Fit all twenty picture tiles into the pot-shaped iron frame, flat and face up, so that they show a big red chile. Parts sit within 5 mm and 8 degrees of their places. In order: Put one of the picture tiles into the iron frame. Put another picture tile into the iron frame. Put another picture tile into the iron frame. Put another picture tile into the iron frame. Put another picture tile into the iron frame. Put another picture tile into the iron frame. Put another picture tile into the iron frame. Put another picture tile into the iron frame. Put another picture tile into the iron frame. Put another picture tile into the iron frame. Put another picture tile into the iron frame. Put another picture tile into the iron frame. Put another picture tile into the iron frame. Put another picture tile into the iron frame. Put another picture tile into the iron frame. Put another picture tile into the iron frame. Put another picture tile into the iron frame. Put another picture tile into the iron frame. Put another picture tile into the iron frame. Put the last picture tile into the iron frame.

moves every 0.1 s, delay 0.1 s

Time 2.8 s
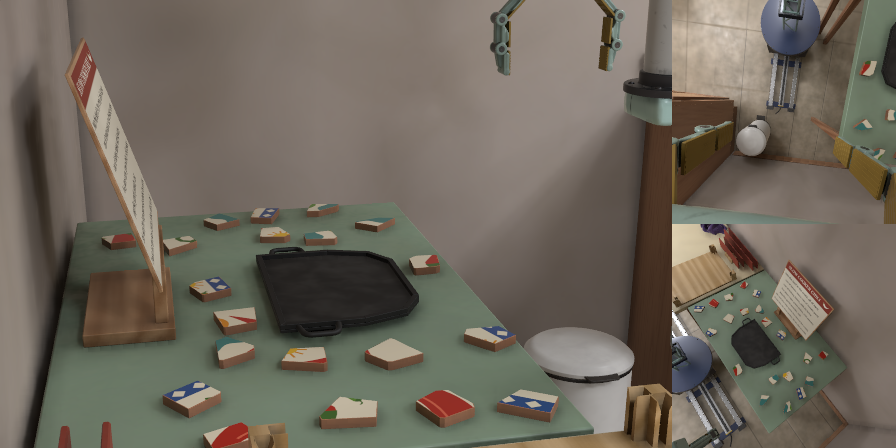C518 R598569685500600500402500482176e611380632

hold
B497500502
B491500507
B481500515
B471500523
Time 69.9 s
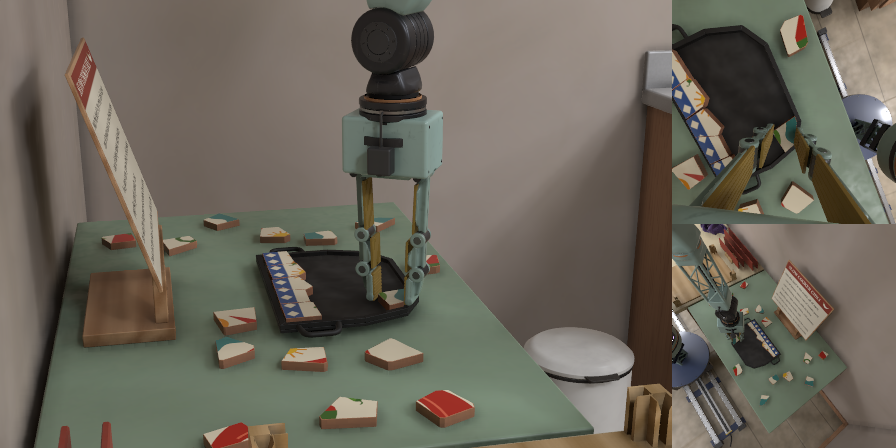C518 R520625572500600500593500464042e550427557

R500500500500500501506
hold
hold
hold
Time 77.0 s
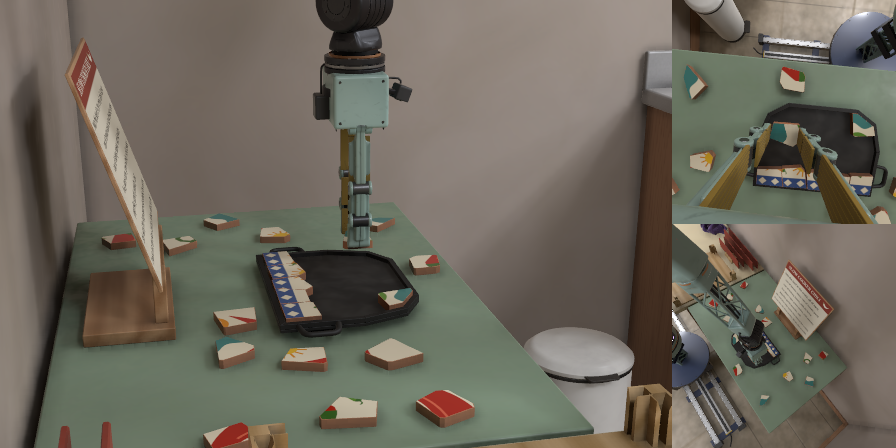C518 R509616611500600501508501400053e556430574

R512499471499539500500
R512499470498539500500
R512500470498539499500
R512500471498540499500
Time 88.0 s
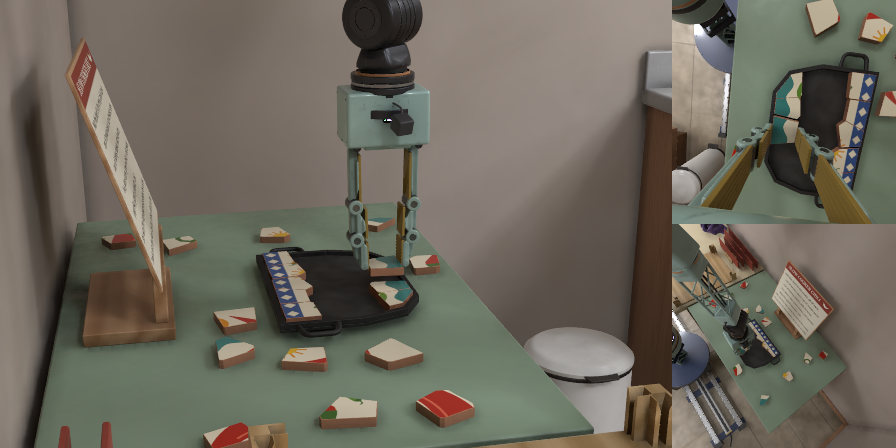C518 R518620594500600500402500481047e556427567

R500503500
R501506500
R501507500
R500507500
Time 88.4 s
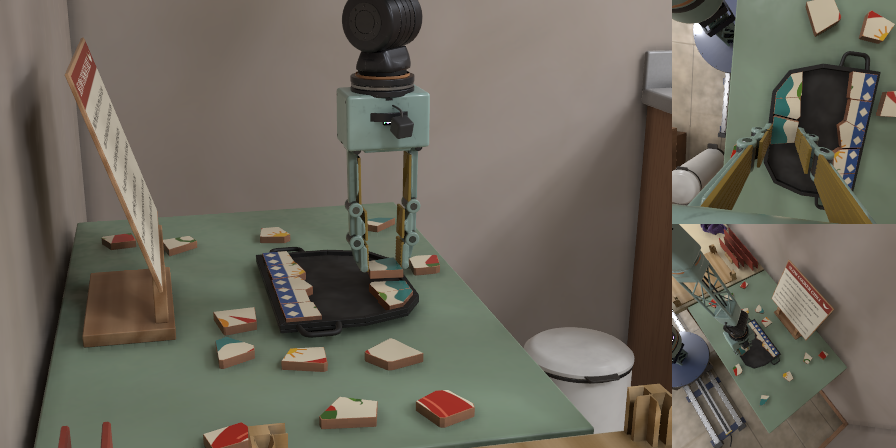C518 R518621594500600500402500481047e555428568

R500506499
R500505499
R501504499
R501503499
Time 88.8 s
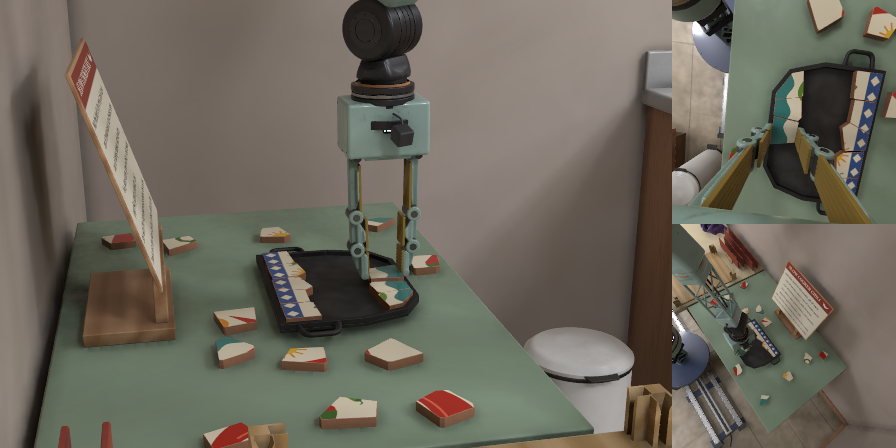C518 R518624594500600500402500481047e553430569

R501502499
hold
hold
R500500500500500500510
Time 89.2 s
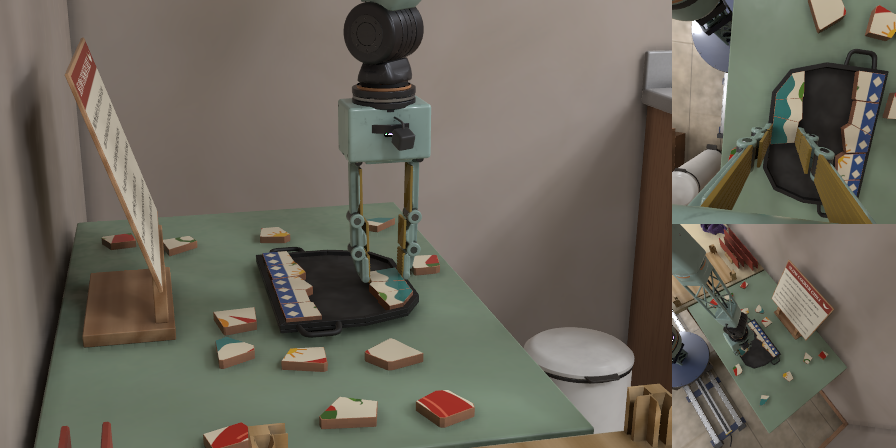C518 R518625594500600500402500481047e553430569

R500500500500500500506
hold
hold
hold
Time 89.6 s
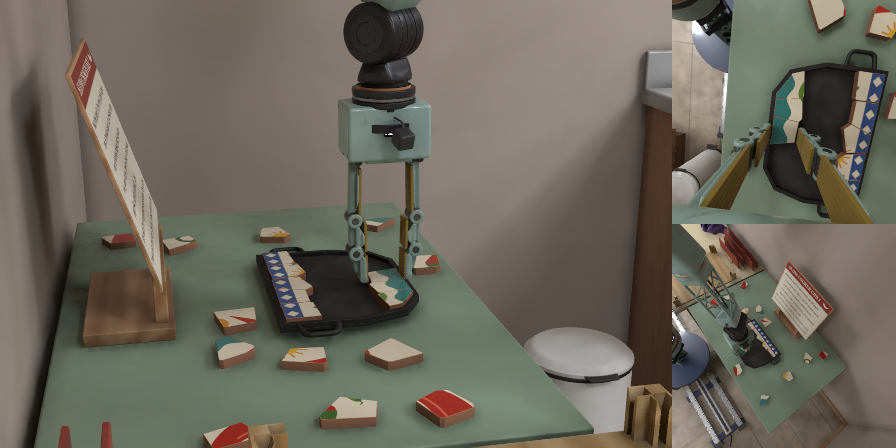C518 R518625594500600500402500481053e553430569

hold
R500495500
R500489500500500500511
R500484503500499500500
R500484509500496500500
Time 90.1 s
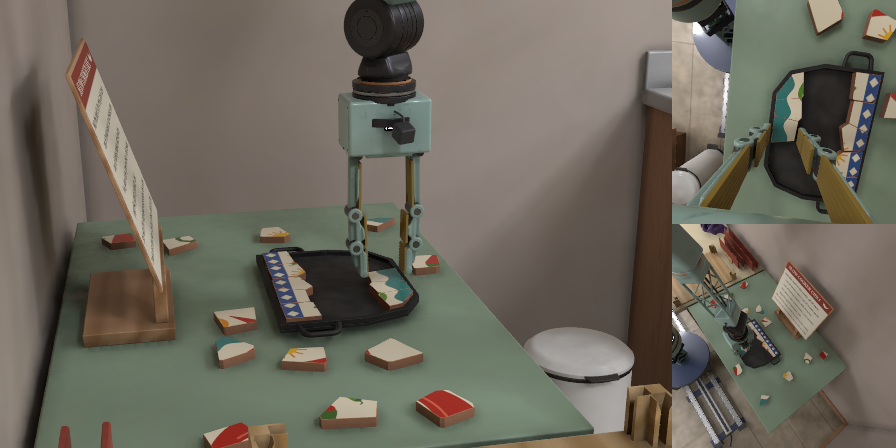C518 R518621594500600500402500481055e556427567

R500489525499488500500
R500495542499479500500
R499500557500472500500
R499501563501469500500
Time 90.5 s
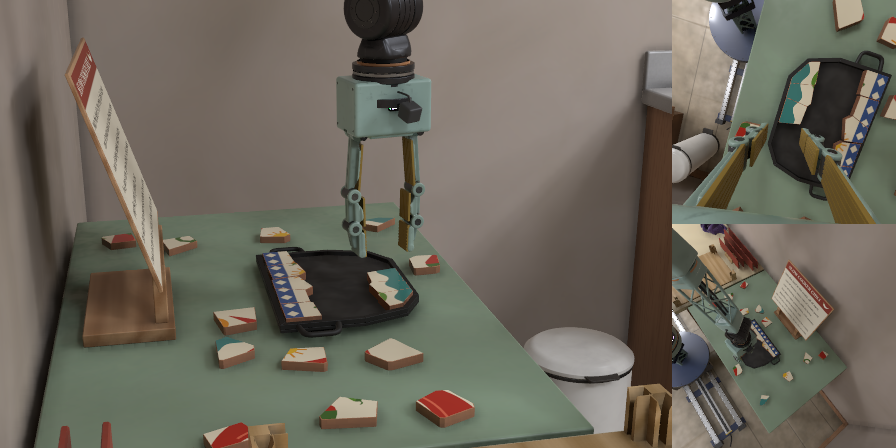C518 R518618609500600499411499455064e560428575

R499501566501467500500
R499501569501466500500
R499501569502466500500
R499501569502467501500
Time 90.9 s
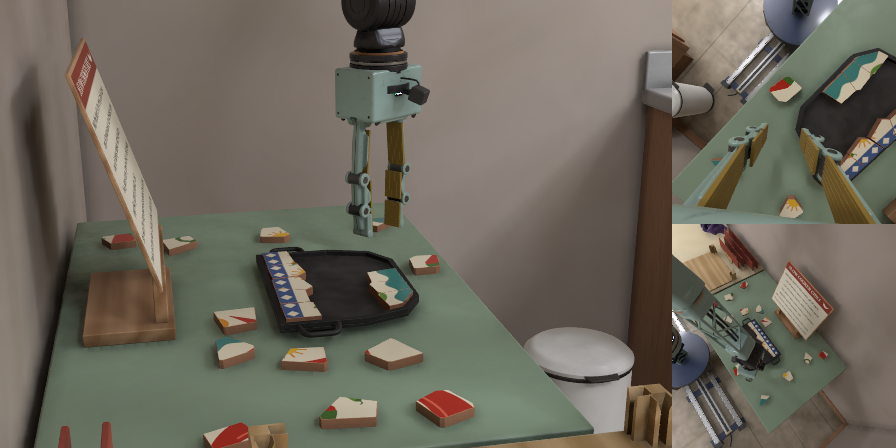C518 R518618633500600498437498423064e562434586

R499502567503468501500
R500503563503469501500
R499505553503474500500
R500507540503481500500
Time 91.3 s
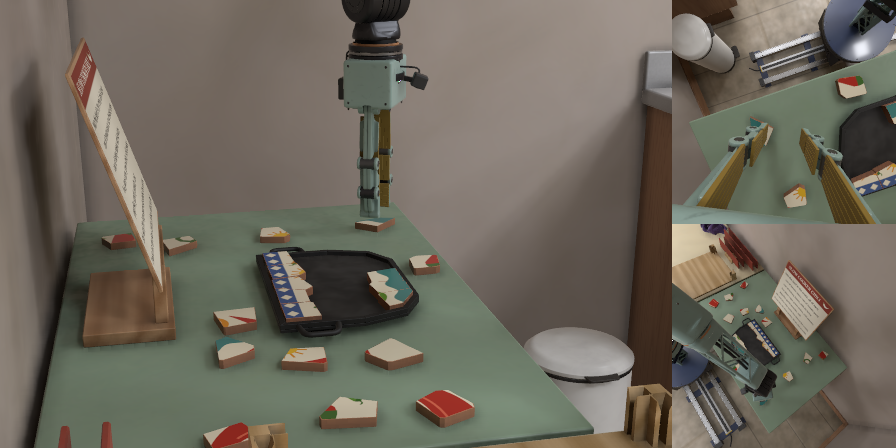C518 R518618659500600498478498403064e564442600

R499507524503488500500
R500506512
R499504504502498500500
hold
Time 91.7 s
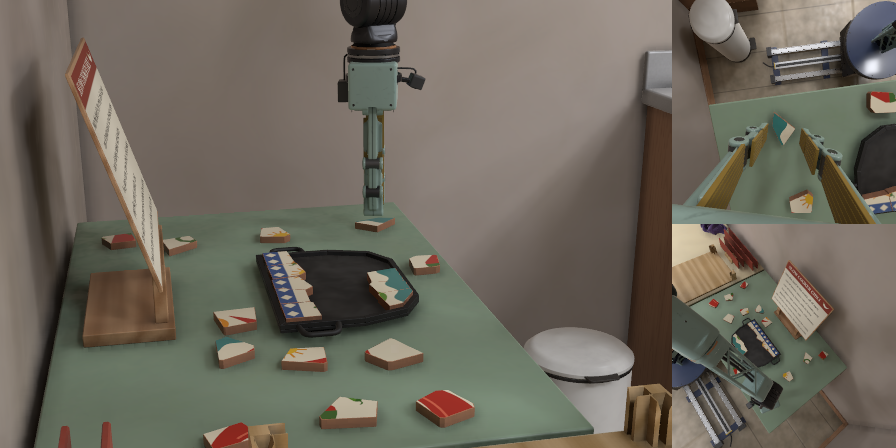C518 R517621668500600498492498400064e564448607

hold
hold
hold
R500502500
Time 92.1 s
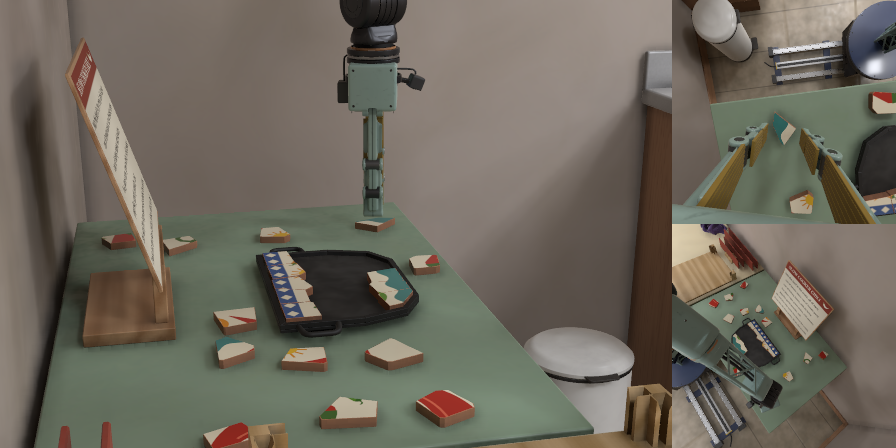C518 R517621668500600499493499400064e563448607

R500505500
R500510500
R500513500
R500513500
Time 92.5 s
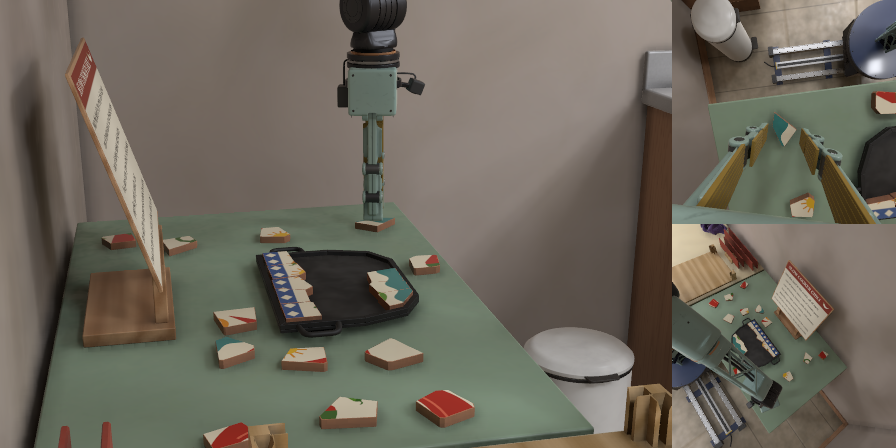C518 R517624668500600499493499400064e563449607

R500511500
R500507500
hold
R500501500
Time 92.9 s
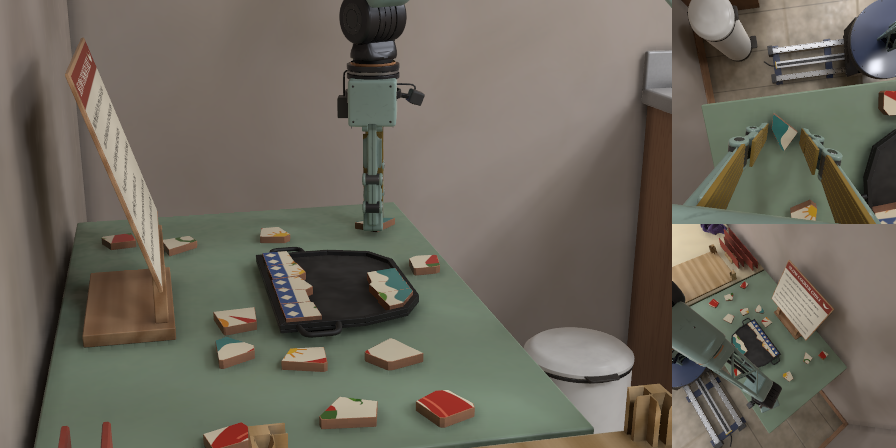C518 R517628668500600499493499400064e561451609

R500500500501500501483
hold
R500499500500500500500
hold
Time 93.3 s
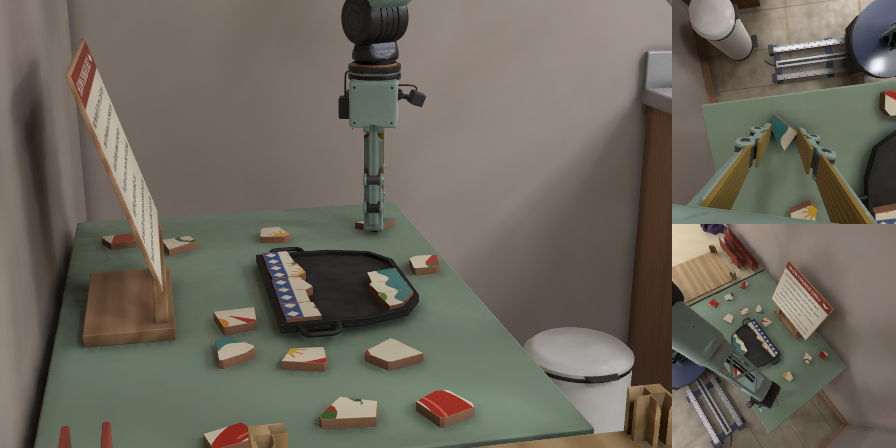C518 R517628668500600500493500400050e562451609

hold
R500500500500500500496
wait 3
R500494500
R500487500
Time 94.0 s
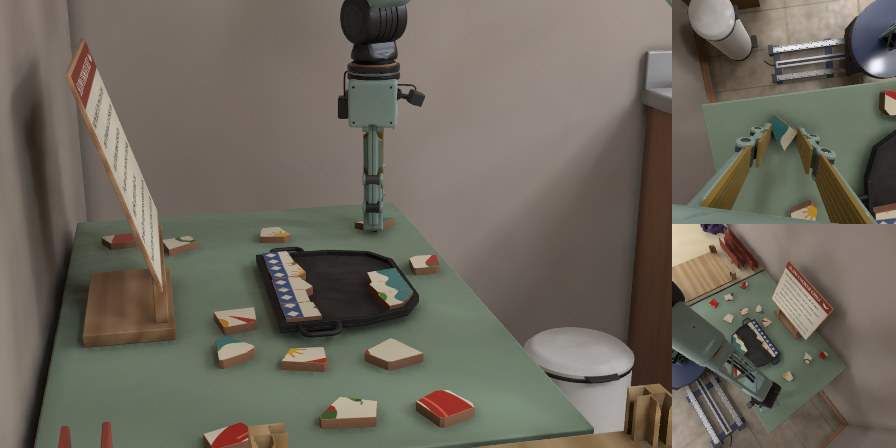C518 R517628668500600500493500400050e562451609

R500476497500502500500
R500472491500506500500
R499476475500517500500
R497486458500528499500
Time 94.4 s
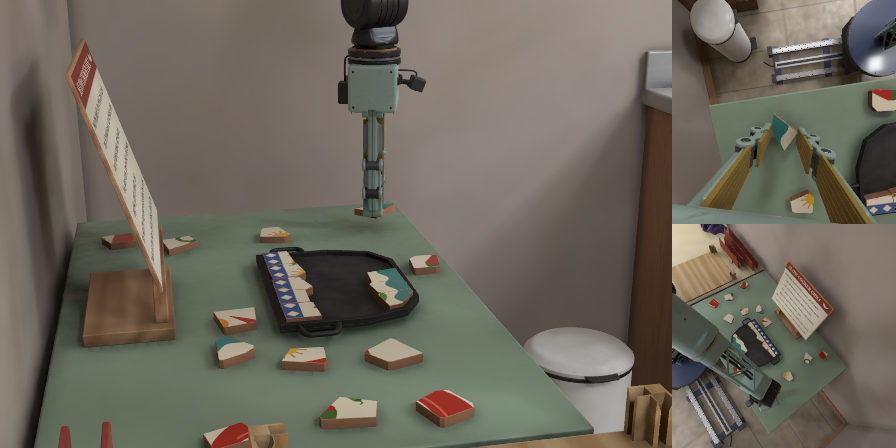C518 R517620667500600500489500401050e564446605

R496495448499535499500
R496498445499536499500
R497500446498536500500
R497501446498536500500
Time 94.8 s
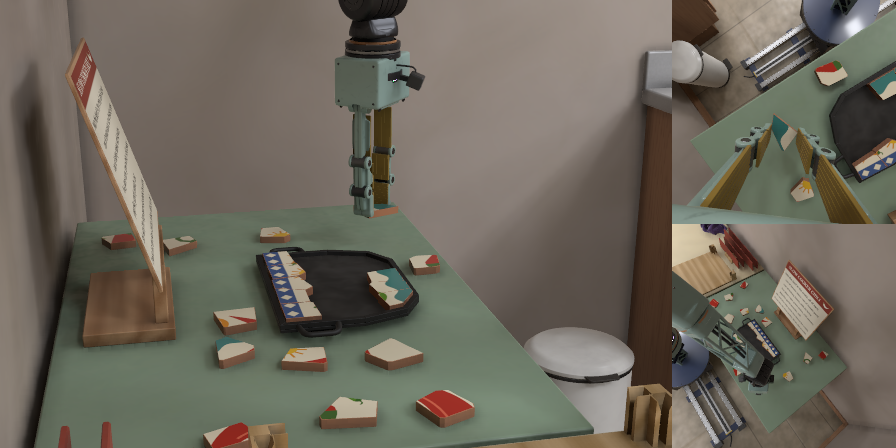C518 R516616648500600502446502416050e563437593

R497501448498535500500
R496503448497535500500
R496505449497534500500
R497507460498527500500
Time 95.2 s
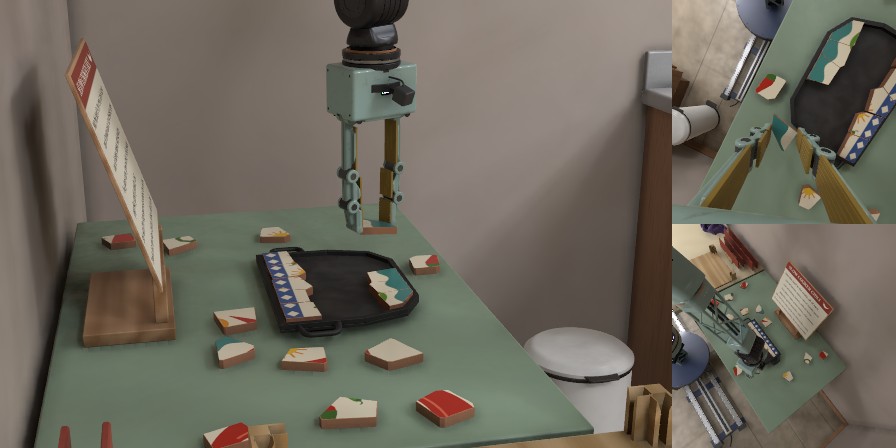C518 R515616626500600502412501453050e560432582

R499508473498518500500
R500507486498510500500
R500505495
hold
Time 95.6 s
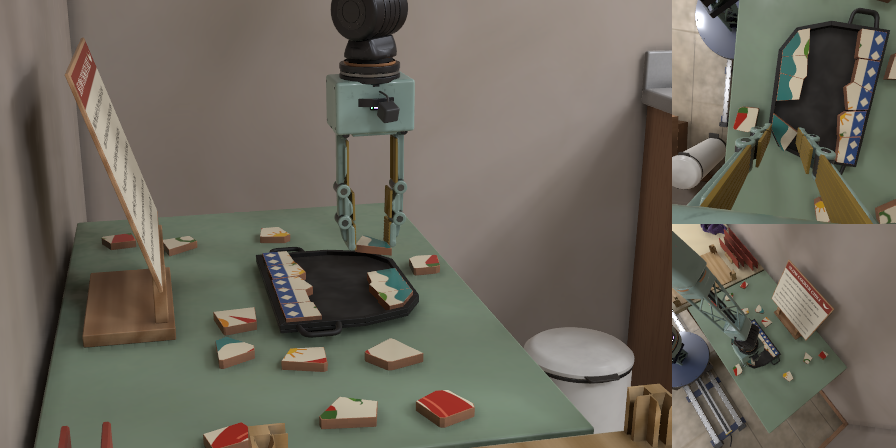C518 R514619613500600501402500482050e557431577

hold
hold
R500502500
R500504500
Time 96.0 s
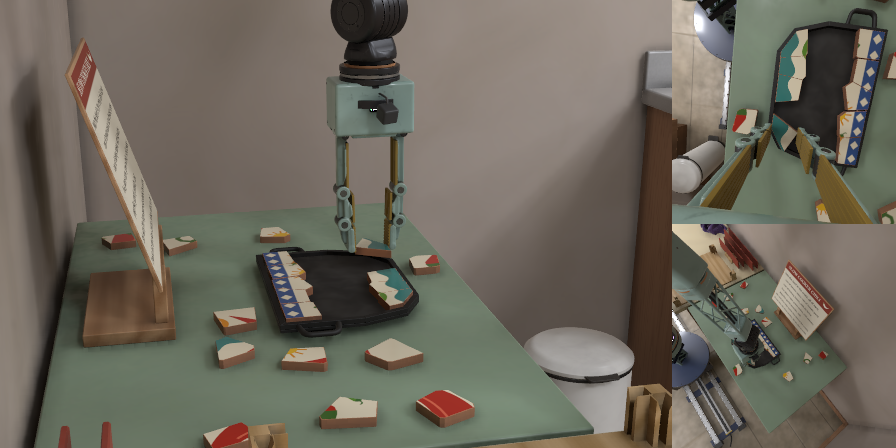C518 R514620614500600500402500481050e557432577

R500506500500499500500
R500506500
R500506500
R500506500
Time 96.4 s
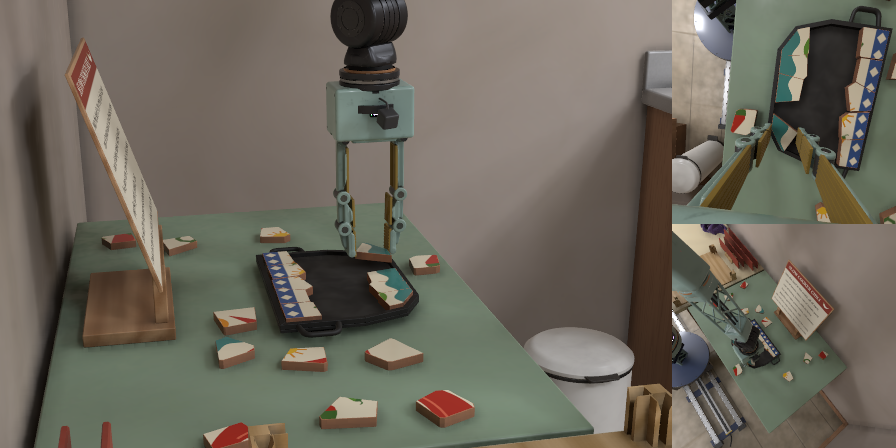C518 R514622613500600500402500480050e555433578

R501505501
R501504501
R502502500
R501502500
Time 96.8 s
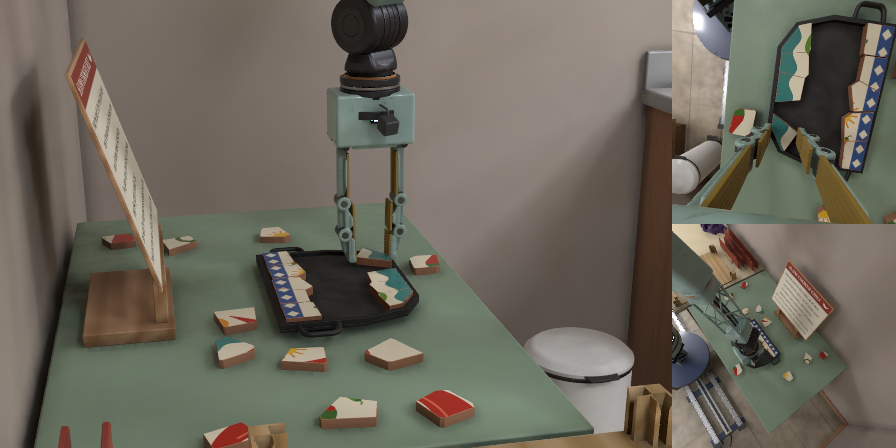C518 R514624614500600500402500480050e554434579

hold
hold
R500501500500500500510
R500501500500500500506
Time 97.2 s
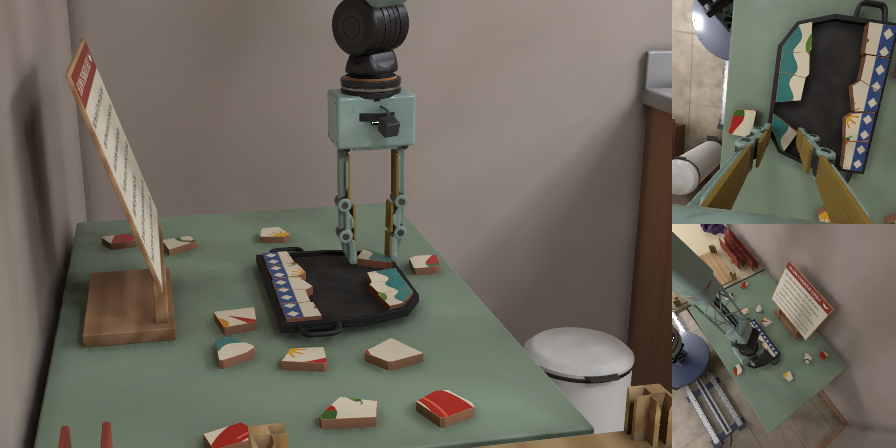C518 R514625614500600500402500481050e554434580

hold
hold
hold
hold
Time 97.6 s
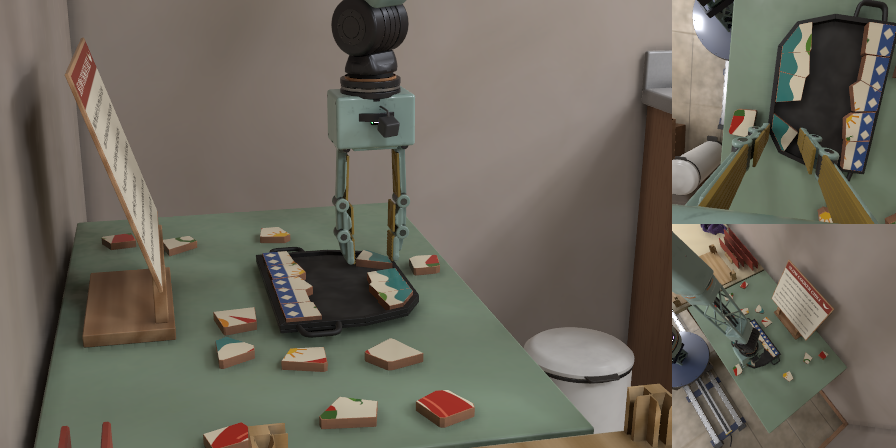C518 R514625614500600500402500481056e554435580

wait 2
R500495500
R500489499500500500504
R499484497
R495483493
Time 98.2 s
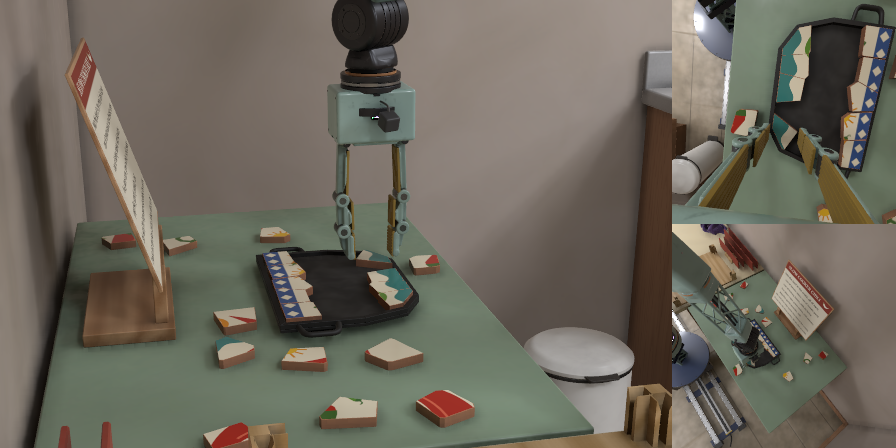C518 R514621613500600500402500481060e556432577

R487489479
R478495463
R470500450500500500500
R467500444
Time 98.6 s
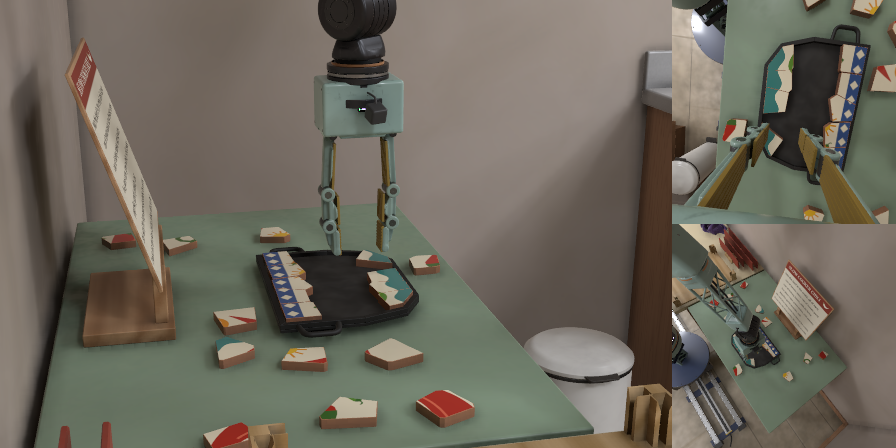C518 R506618600500600501402501481060e552430568

R466500442
R465500441
R464499441
R464500441498500501500
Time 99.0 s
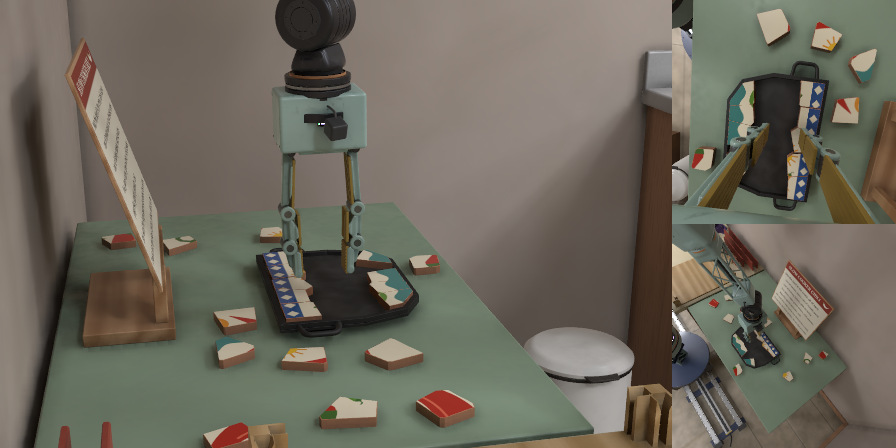C518 R494618579501600502402501481060e545430556

R465500441
R465501441
R465501442
R468503446
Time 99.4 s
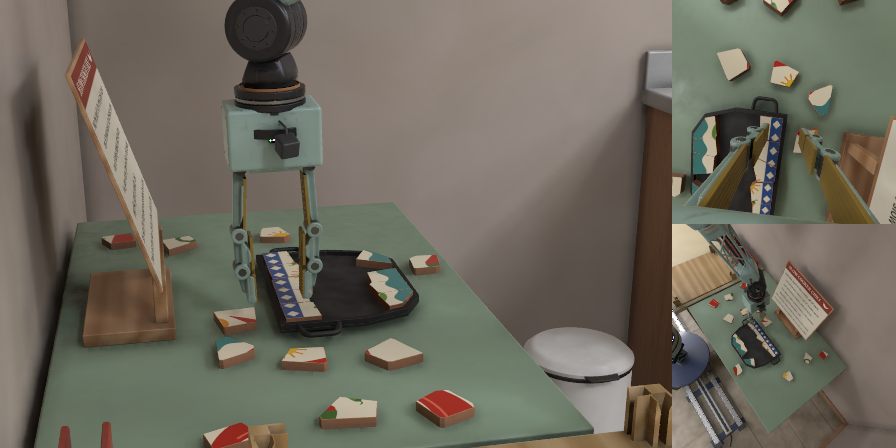C518 R478618552501600502402501481060e535432536

R473505455
R479507466
R487506479
R494505490
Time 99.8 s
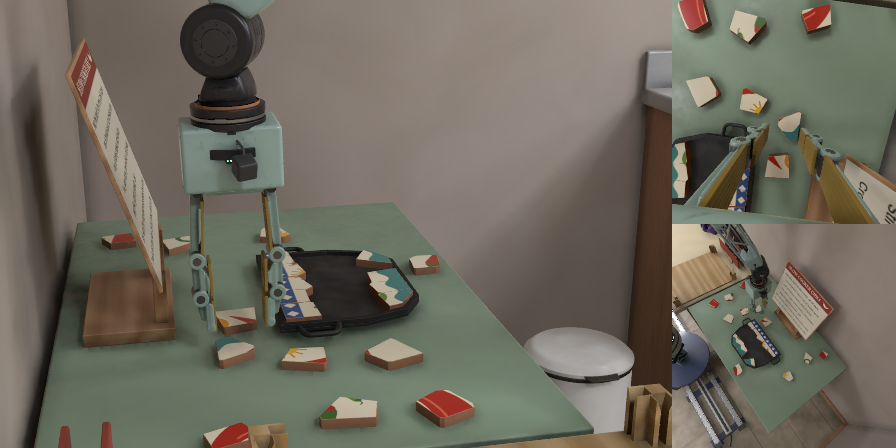C518 R469620537501600502402501481060e529435527

hold
R499501500498501501500
R500500500
hold
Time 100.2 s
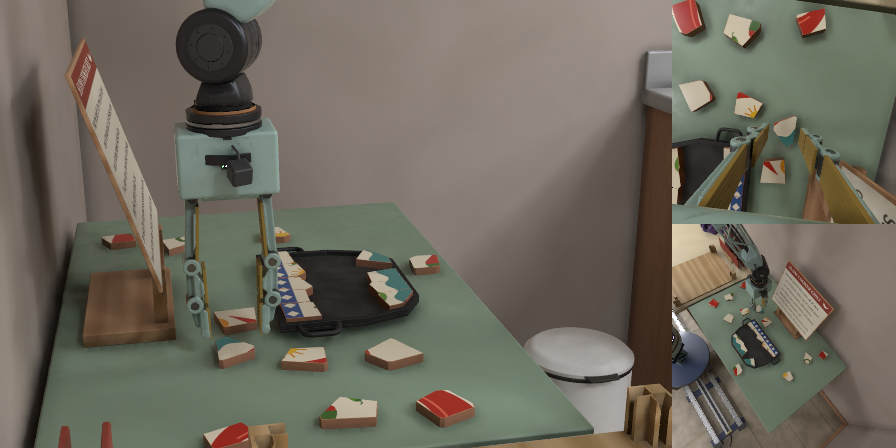C518 R469621537500600500402500482060e529436527

hold
R500502500
R500505500
R500510500
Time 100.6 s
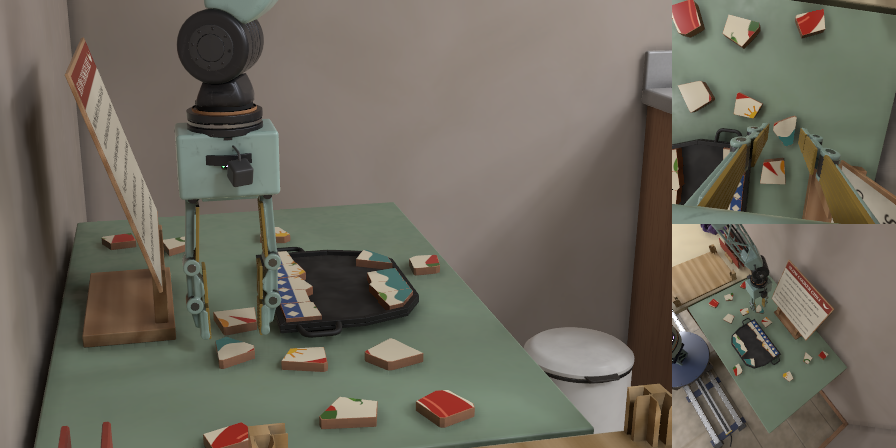C518 R469622537500600500402500482060e528436527

R500513501
R500513500
R500511500
R500507500
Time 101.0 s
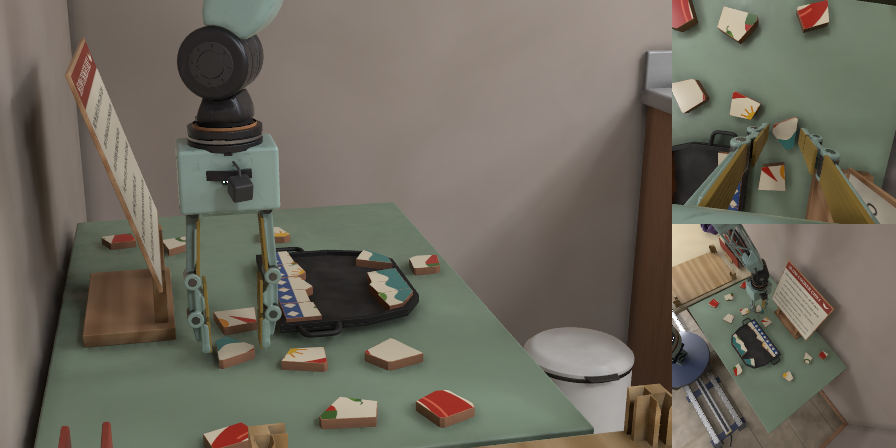C518 R469627537500600500402500482060e525439528

R500504500
hold
R500500500
hold
R500500500500500500483
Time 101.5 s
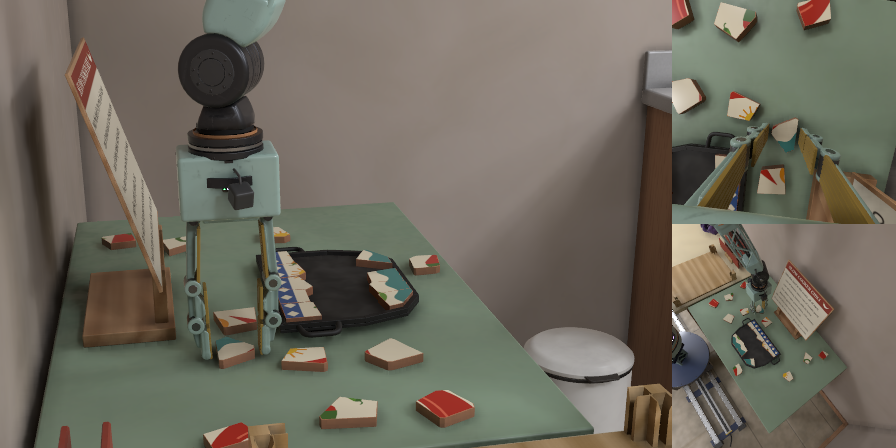C518 R469628537500600500402500482060e524440528

R500500500
hold
hold
hold
hold
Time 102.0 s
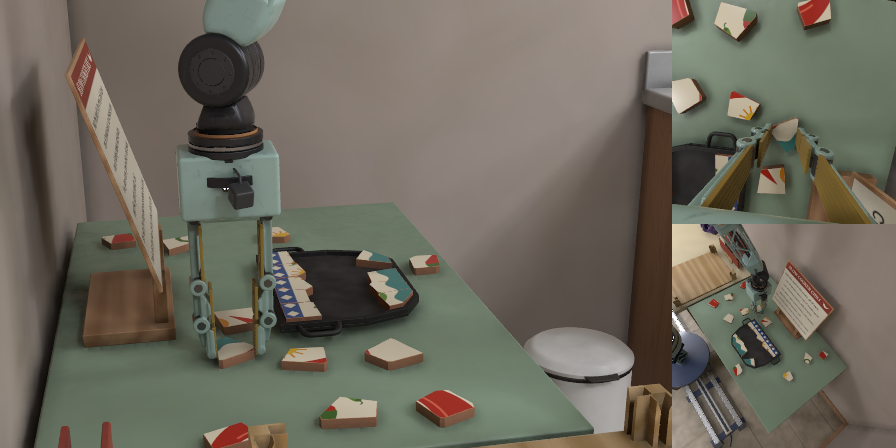C518 R469628537500600500402500482047e524440528

hold
R500500500500500500496
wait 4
R500494500
R500487500
R502476502500502500500
R505472507500507500500
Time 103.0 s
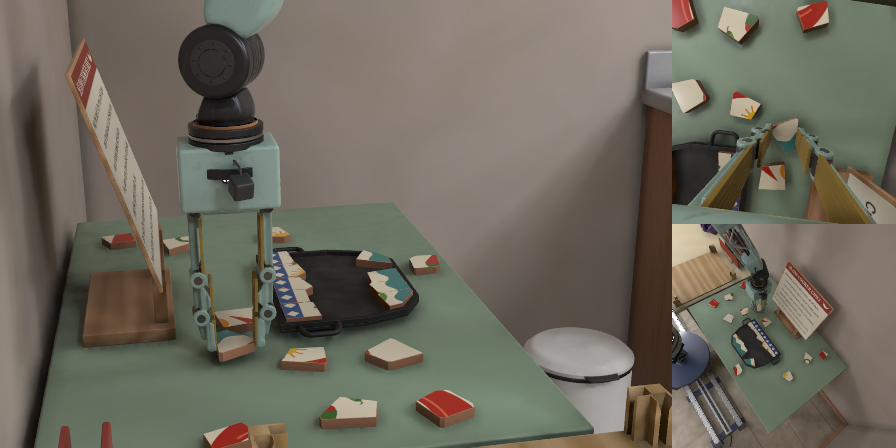C518 R469623537500600500401500483047e528436528

R514476521500519499500
R524486536500532499500
R532496548500543499500
R537499554500549500500
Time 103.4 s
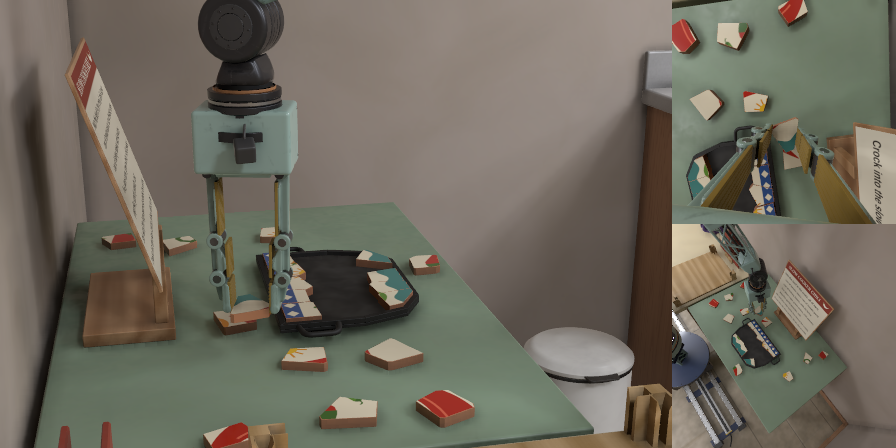C518 R476616547500600500401500515047e535431532

R538500556501551499500
R539499556501551498500
R539500556502552498500
R539501556502552498500
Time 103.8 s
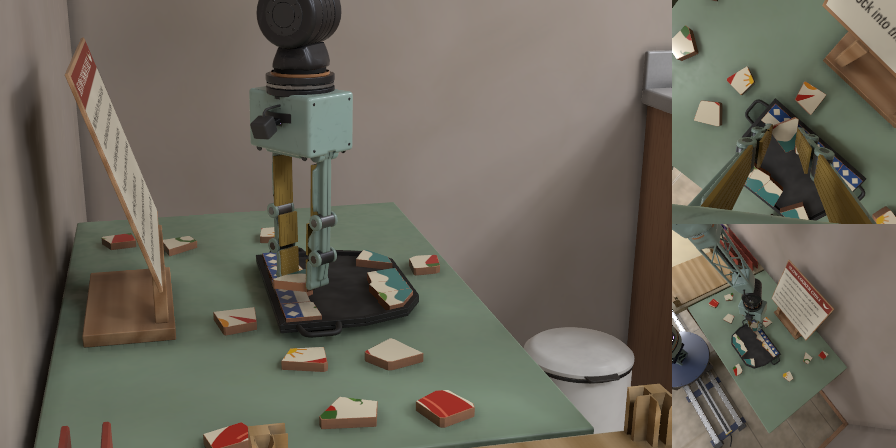C518 R491616570499600498437501578047e544428547

R539501556502551498500
R538502554502549498500
R533505547502543498500
R527507539502536498500
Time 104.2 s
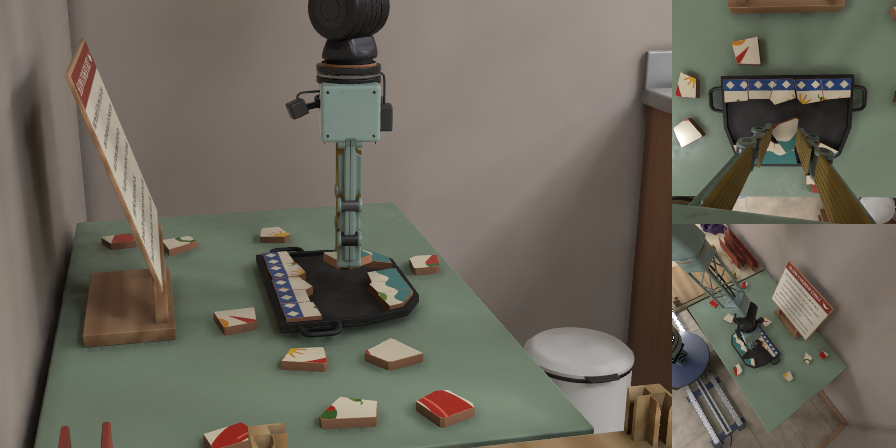C518 R508617594498600498511502599047e554427566

R517508526502523498500
R510507515502513498500
R503505505
R501503501
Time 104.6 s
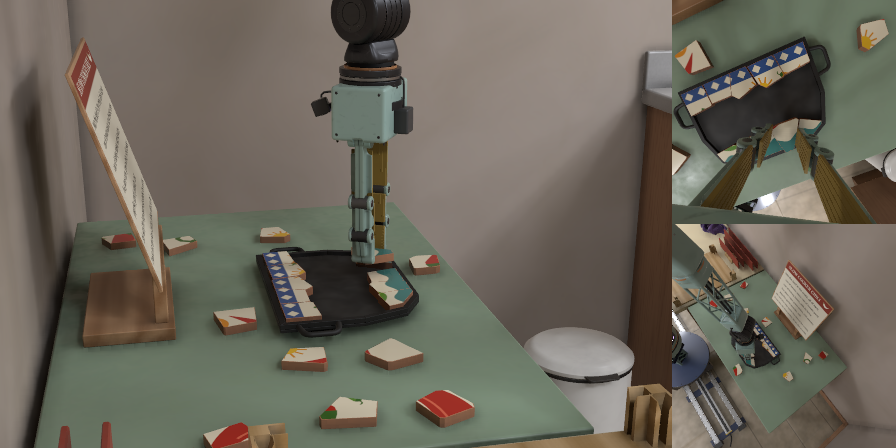C518 R513619602500600499534501594047e556429571

R499501500501500500500
hold
hold
R500500500
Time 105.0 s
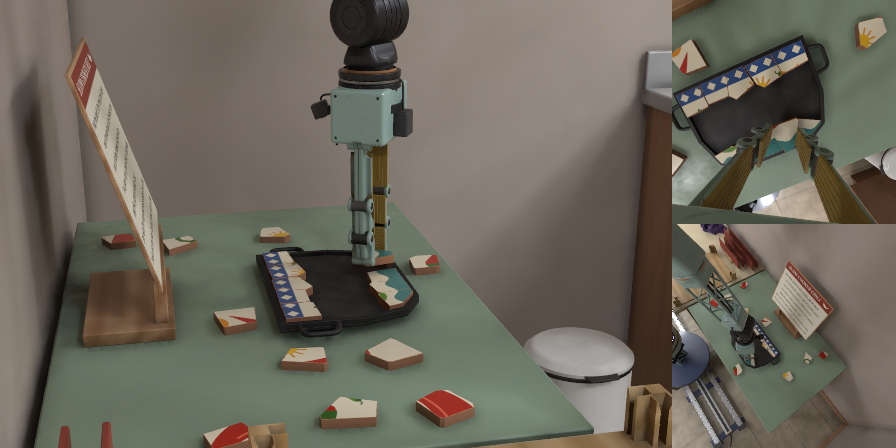C518 R513620602500600500534500594047e555429571

hold
R500501500500501500500
R500502500
R499504500
R500505500
R500506500
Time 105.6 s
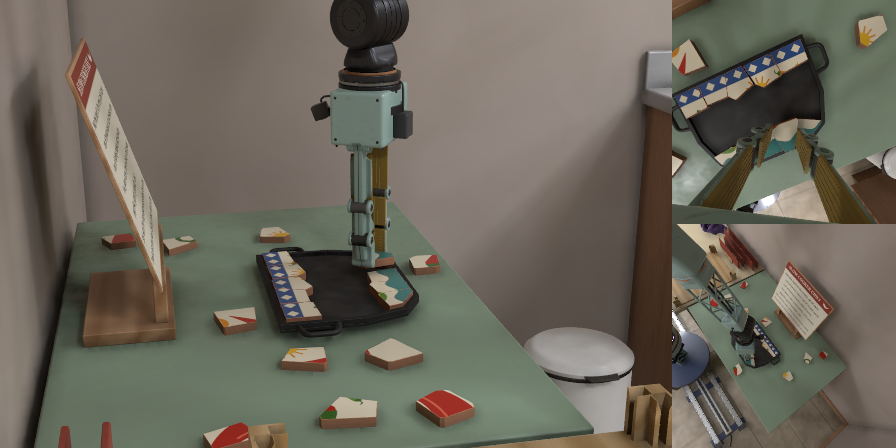C518 R513621602500600500535500594047e554430571

R500505500
R501504500
R502503500
hold
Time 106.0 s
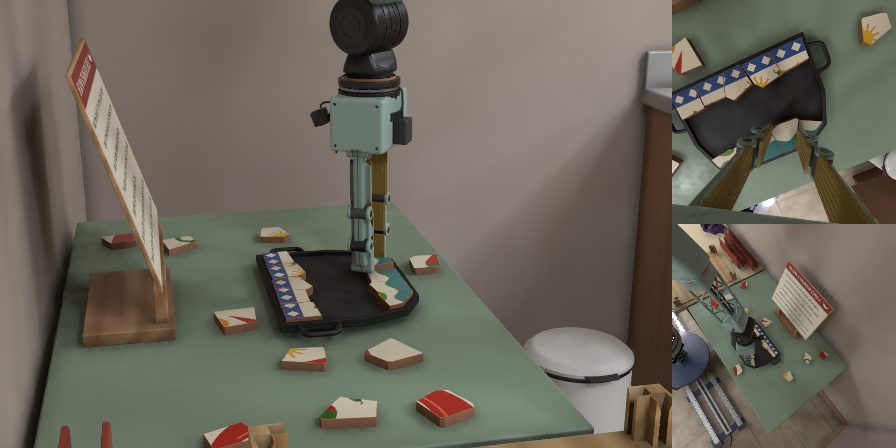C518 R513623602500600500535500594047e553431572

R501501500
hold
hold
R501501500500500500510
R501501500500500500506
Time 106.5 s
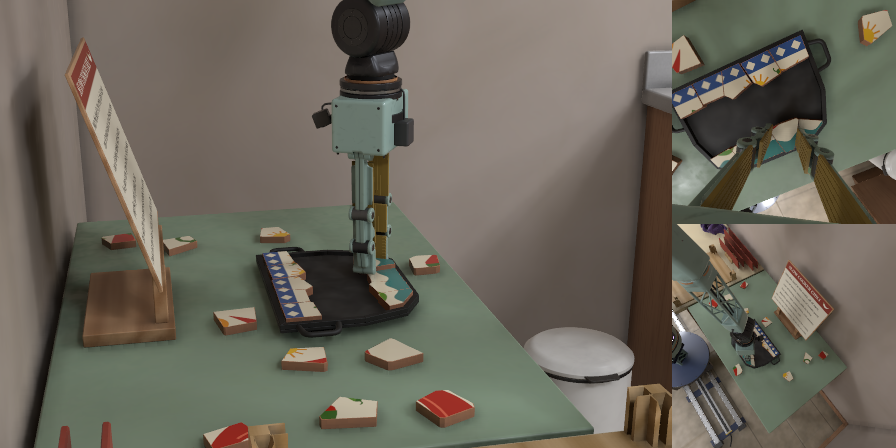C518 R514623602500600500535500594047e553431573

hold
R500501500
hold
hold
